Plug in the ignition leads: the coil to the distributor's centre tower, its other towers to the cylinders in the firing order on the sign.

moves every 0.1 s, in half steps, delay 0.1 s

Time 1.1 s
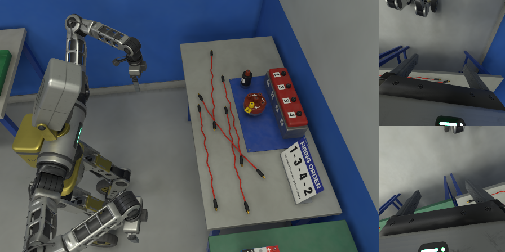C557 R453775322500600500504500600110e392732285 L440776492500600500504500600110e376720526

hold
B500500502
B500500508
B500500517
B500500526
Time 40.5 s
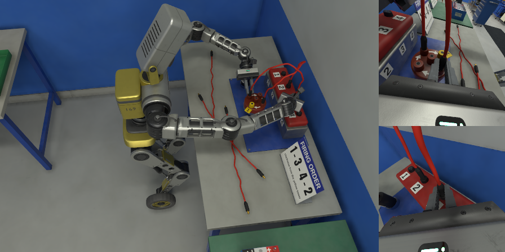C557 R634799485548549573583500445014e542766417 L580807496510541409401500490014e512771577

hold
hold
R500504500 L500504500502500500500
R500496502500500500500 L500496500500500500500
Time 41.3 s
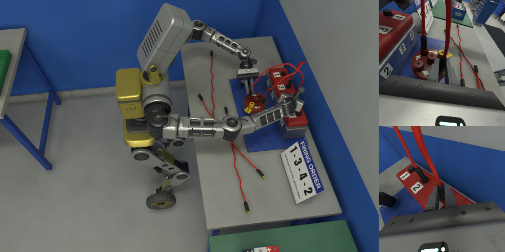C557 R634799485548549573584500445014e542765416 L580807496509542410401500490014e511770577

hold
hold
hold
R496500494 L498500510
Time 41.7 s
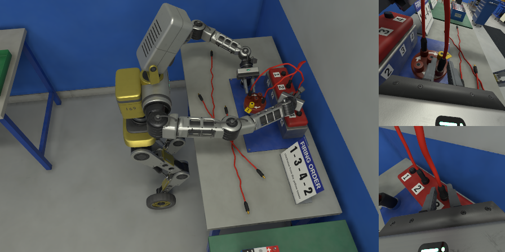C557 R635798485548548573584500445026e542765416 L580806496509541409401500490026e511770577

R486492482 L495494526
R465486467496500500500 L489488548504500500500
R443488455492498502500 L482488572508500500500
R427496454486494504500 L474492585514502500500
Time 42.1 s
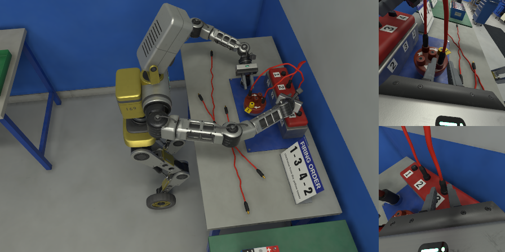C557 R627796479548551572584498445026e541760401 L578804506510544411401501489026e507768582

R425508464476490509500e481434442 L472502581526504501500
R429516471468490511500e483432468 L474510573534504501500
R431522475466488511500e486442482 L471516569536502501500
R430524477466488511500 L471518569538502501500
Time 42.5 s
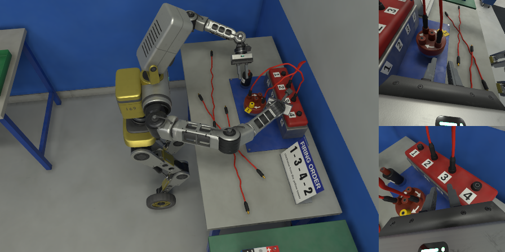C557 R612799472539567563588493452026e537747391 L572806523508563422400502492026e500761589

R430524479466488511500 L471518571538504501500
R428526482464488511500 L470520573538504501500
R426530486464488511500 L468522573538504501500e474474515
R426530486466488511500 L468524575536504501500e470474515
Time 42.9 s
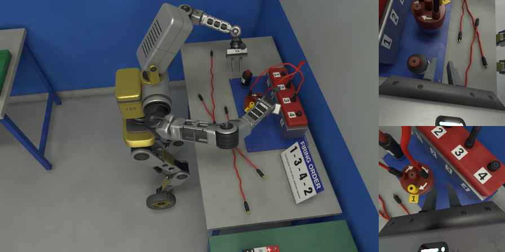C557 R596804468529584546592489463026e534736391 L565810539506582443400504495026e494755592

R426530486466488511500 L468524577536502501500
R424530488466488511500e498476520 L466524577538502501500
R424530490466490511500e500482522 L466524577538504501500
R424532490466490511500e505488530 L466526577538504501500
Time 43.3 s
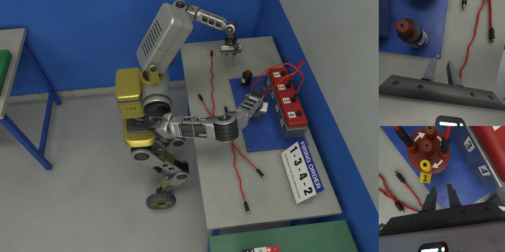C557 R579811465519595525596488473026e533730395 L558815556504595468400504498026e488752595

R426532490464488511500e509498530 L468526577536502501500
R426530492464488511496e509498536 L468524577536502501500
R428530494466490511500 L468524577538504501500
R430528495466490511500 L468524577538504503500
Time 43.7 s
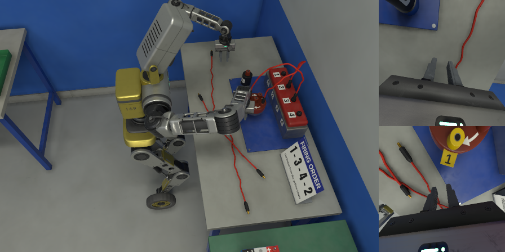C557 R563818463510599500598490484022e535729403 L550821573503600496400503502026e482752598

R432528495466488511500 L470522575536502501500
R436526495466488511500 L470522573536502501500
R438524497466488511500 L471520569538502501500
R438524499468490509500 L471518569536504501500
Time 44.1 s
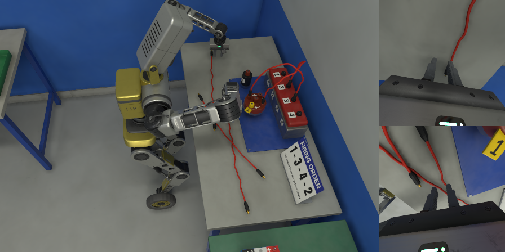C557 R549823462504597475600495495022e536729417 L544825588503597523400502504026e477753600

R436526499470490509500 L470518573534504501500
R438526501474492509500 L471518569528502501500
R452520505486496504500e497510546 L479516552516500502500
R470514505496498502500e497502526 L487510532506500500500
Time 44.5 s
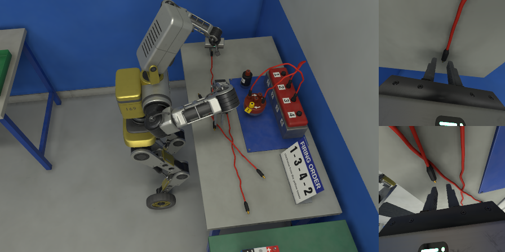C557 R536829462501591458600500501022e536732430 L538829603502591542400500506026e472756601

L492502514
R496502500 L498500504
L502500500
hold
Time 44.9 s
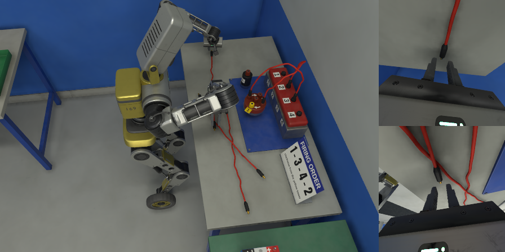C557 R534829462501591458600500502022e536732431 L537829605503591542400500506026e471756601

hold
R498514498500502500500 L500510498
R496528496498504500500 L500520498500498500500
R494536494 L498526500
R496534494500502500500 L498526500500498500500
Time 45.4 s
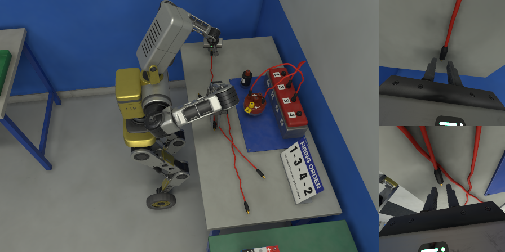C557 R534833462500590457600500500022e537735433 L537832604502591542400500505026e472756601

R496526498 L500524498
R500516502 L500522498
R500508508 L500518500
R500504516 L500514500
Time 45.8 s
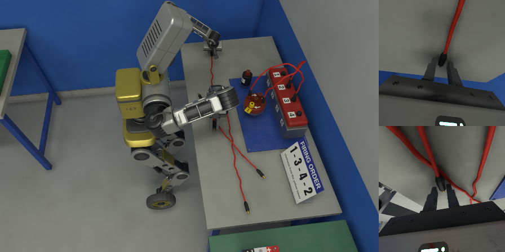C557 R533838462499590457600500499022e538738434 L537837604502591542400500505026e474757601

R498502520 L500510500
R498502520e502514508 L500506500500498500500
R500502512e504514500
hold
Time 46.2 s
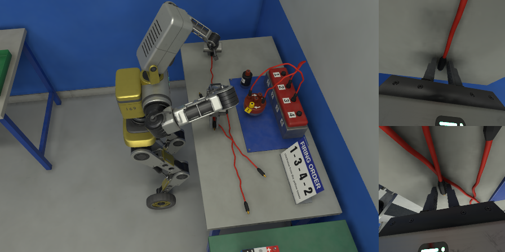C557 R533839466499591457600500499022e538741436 L537839604502591542400500504026e474757600

hold
R500500500500500500478 L500502500498500500474
hold
L500502500500500500500
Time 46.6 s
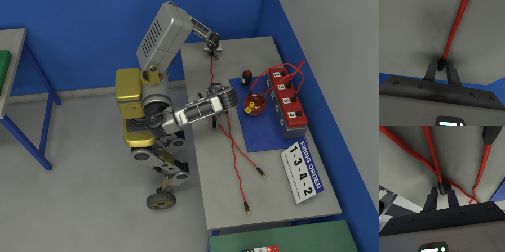C557 R533839466499591458600500499014e538741436 L537839604501591542400500504014e474757600

hold
hold
hold
R500484498500502500500 L500486498
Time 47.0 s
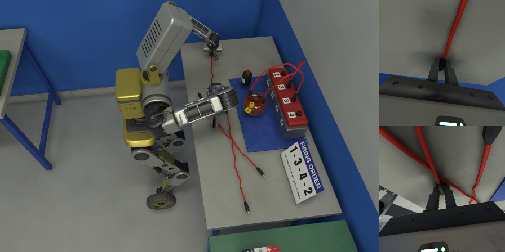C557 R533839466499591458600500499014e538741436 L537839604501591542400500504014e474757600

R504468494502502500500 L502470494496500500500
R510450484514502500500 L506448484486500500500
R513440474526502499500 L507436472476500501500
R519442470532500499500 L509436464468500501500
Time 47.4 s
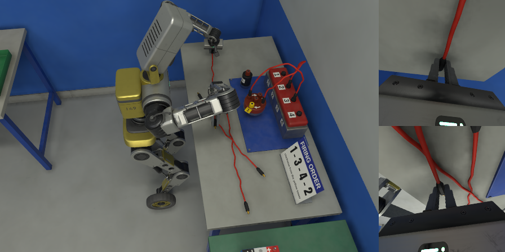C557 R535829463499594467600500498014e537733424 L538829601501594533400500504014e471756601

R523448468534500499500 L511444460464500503500
R531450467534498499500 L513448458462500503500
R537452463536498501500 L515448454464500501500
R545452461536496501500 L517446450464500501500
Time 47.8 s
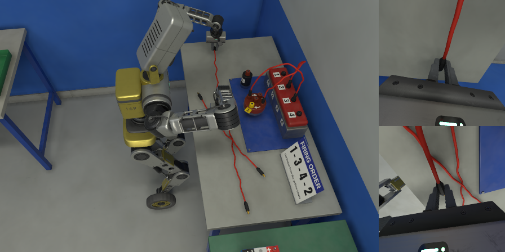C557 R541818455500600493600500499014e532728397 L541817591500600506400500504014e470754601

R551450461536496499500 L521446446462500503500
R559450461536498499500 L523448442462500503500
R565454459536498501500 L523450440464500501500
R571456462536498501500e463534435 L525450437464498501500
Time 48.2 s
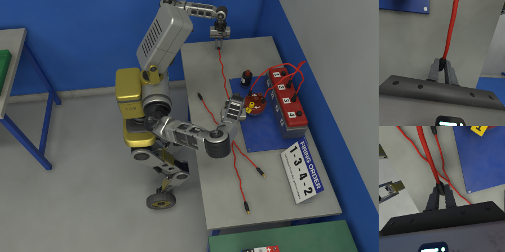C557 R554807447499598521600500501014e522733373 L545805578499598478400500504014e474752600

R577458466534498501500e473530455 L527452433462498501500
R584458476534502499500e489532474 L528458425462498501500
R588462486536506499500e502528490 L532462417462498501500
R590466500536508499500 L536464409464498501500
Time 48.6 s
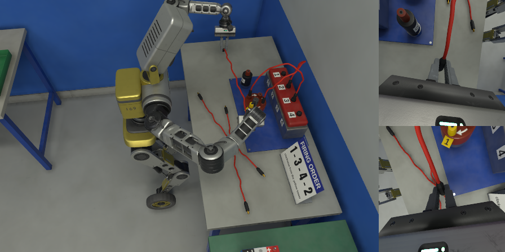C557 R572798441500589546600500500014e519740367 L552796562499587452400500503014e481751598

R590468510536510499500 L540468403464498501500e542496483
R588474518534514497500 L542476401464496501500e544496481
R584478522532518495500 L544480403466494501500
R581482528530522495500 L546484407468494499500
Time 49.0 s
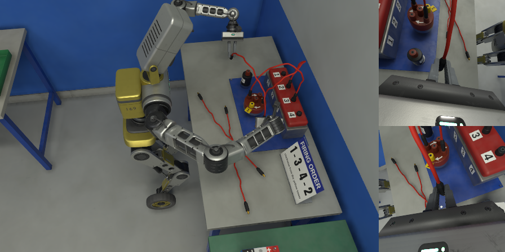C557 R591792444506574567600500490014e525746371 L561790541499572430400499500014e490750594

R579484530530522495500 L548490411468496499500
R575490532530524493500 L550496415470496499500
R573494534528526493500 L552500417472494499500
R571496535524526491500 L554504419474494499500
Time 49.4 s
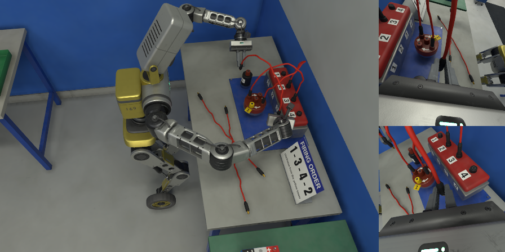C557 R608789451522557579596500473014e530753377 L572788521502554416400499497014e501755588

R573500536520528492500 L560510423476494499500e551526457
R581508536516532494500 L566522425484492498500e557522447
R585512534510532496500 L569532429490492498500
R579518528504526498500 L563540441496494498500
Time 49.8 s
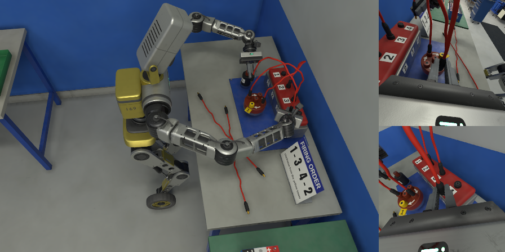C557 R625791459542546578588501452014e536758387 L586793505507543410400499492014e514761576

R568522523500520498500 L551542455
R550518517 L533536471
R530512511500504500500 L518524486500498500500
R514504504 L508512496
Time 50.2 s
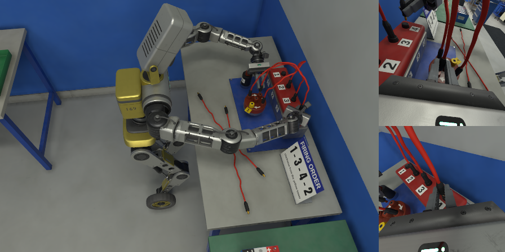C557 R637795462549546574583500444014e541762401 L594800498509542410400500490014e520766566

hold
hold
hold
hold
hold
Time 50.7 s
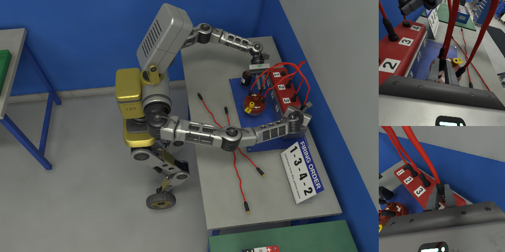C557 R637795462549546574583500444014e541762402 L594801497509542410401500490014e520766566

R498506500 L500502500
R498512500 L500508500
R500514500 L500512500
R500514500 L500514500
R498518500 L500518500
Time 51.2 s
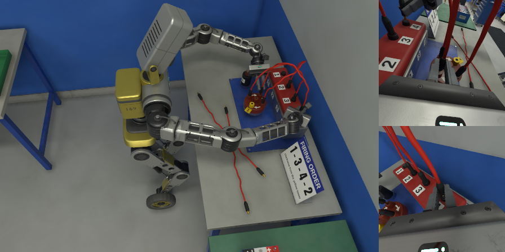C557 R637797462550546574583500444014e541764402 L594803498509542410401500490014e520768565

R500520500 L500520500
R500516500 L500516500502500500500
L500512500
R500510500498500502500
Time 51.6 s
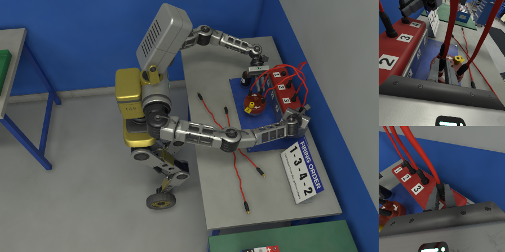C557 R637799463550545574583500444014e541765402 L594805497509542409401500490014e520769565

hold
hold
R500522500496500504500 L500522502506500502500
R498534500494500504500 L500534502508500502500
R498542500492500506500 L500542502510500502500
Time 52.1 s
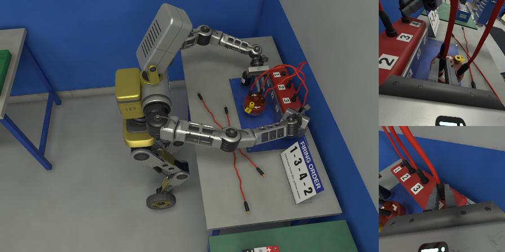C557 R637800463550545573582500443014e541766403 L594806497510543410401501490014e521769565

R498550498490500508500 L500544502
R498556498490498508500 L500548504512502504500
R498554498490498508500 L500554504
R498556498 L500556504
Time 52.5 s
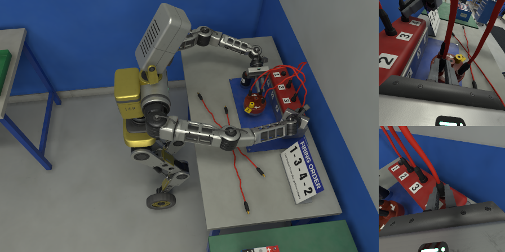C557 R637801463551547572582499443014e541766405 L594806497510542410401501490014e521770564

R498552498 L500552504
R498534498496498506500 L500536502508500504500
R498514500502498502500 L500520502502500504500
R498510500 L500516502
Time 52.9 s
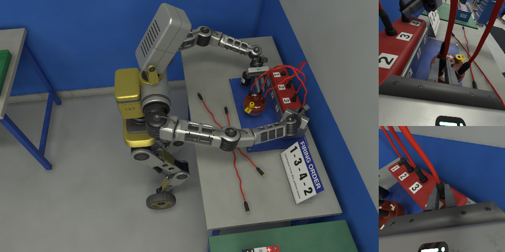C557 R637801463551546573582499443014e541766402 L594806497510541409401501490014e520770565

R498510500500498502500 L500516500504502502500
hold
hold
R500502500 L500506502502500500500
R500494500500500500500 L500496502500500500500
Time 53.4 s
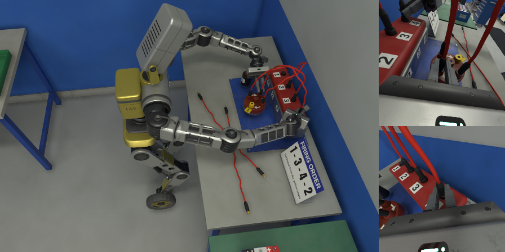C557 R637801463551546573582500443014e541766402 L594806497509541409400500490014e520770565

hold
L500494502
hold
hold
R500494500502500498512 L500494502500500500512
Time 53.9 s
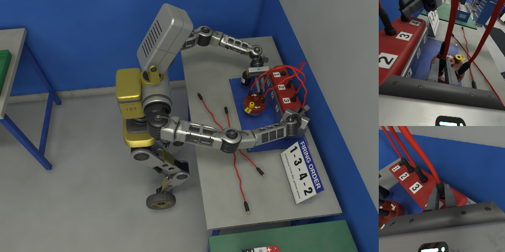C557 R637801463550546573582500443014e540766402 L594806497509542409400500490014e520770565

hold
R498498500500500500500
L500506500500500500500
R494498494e498486486 L498502506
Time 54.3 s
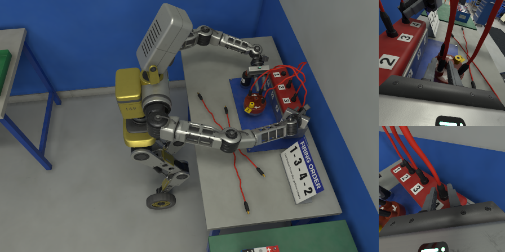C557 R637800463551545573582500443026e541765402 L594805498509541409400500490026e520770565

R484486484e493478464 L494494520
R464468481498498500500 L483488536502500500500
R440452485492496500500 L471490545508498502500
R428446492484490500500 L463496541516498504500e467466549
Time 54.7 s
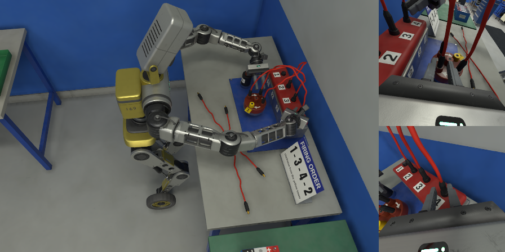C557 R631795460550546573583499444026e537757389 L592804503509543410401500490026e517767571

R432458495474484501500 L461504531522496506500e473456541
R444474497468482501500 L464512521528496507500e479456530
R450484497468480501500 L464516515532496509500
R454488495468480501500 L462516511532496509500
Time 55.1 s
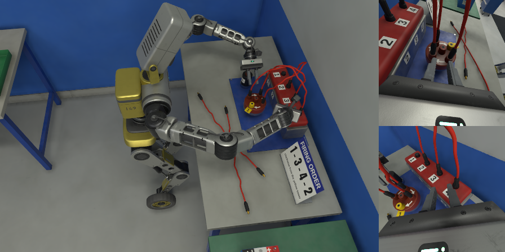C557 R617786459542560568588489455026e533743384 L584805509510559420401498487026e511758578

R456488491466480501500 L462516509530496507500
R456496489466480501500 L460518509530496507500
R458502485468480501500 L456518507532496509500
R460506479468480501500 L454520505532496509500
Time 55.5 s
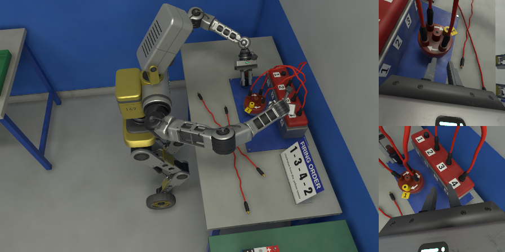C557 R608785456533576556594480472026e530735385 L575809511508576436402496482026e509749580

R461510475468482501500 L454520503530496507500
R463516471468482501500 L454520503530496507500
R465522465466480501500e492474504 L452520503532496509500
R469526459466480501500e494484500 L450522505532496509500
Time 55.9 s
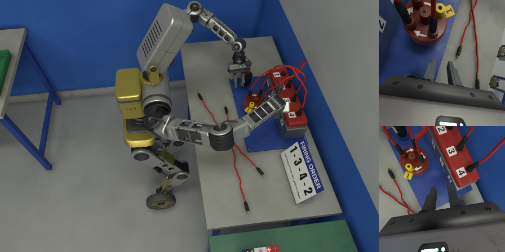C557 R599787450526588541597475492026e528729385 L565813512505590456403494478026e508740578

R471530457468482501500e496500492 L448522505530496507500e506472484
R475536453468482501500e498506492 L448522503530496507500e508486486
R477538448468480501500e498510490 L448520503530496509500e512490482
R479542444468480501500e500514488 L448518503532496509500e515488476
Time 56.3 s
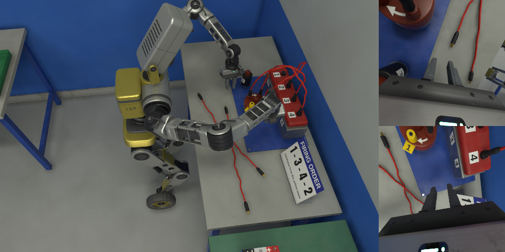C557 R593794440521595521596476512026e527730383 L553818513500598478404495474026e510735574

R481546442468482501500e502520484 L446518503532496507500e517488472
R483548438466482501500e502520486 L446520503530496507500e519494472
R485550438466482501500e500518488 L448520503530494509500e523498468
R489552436468482501500e502526486 L448518503530494509500
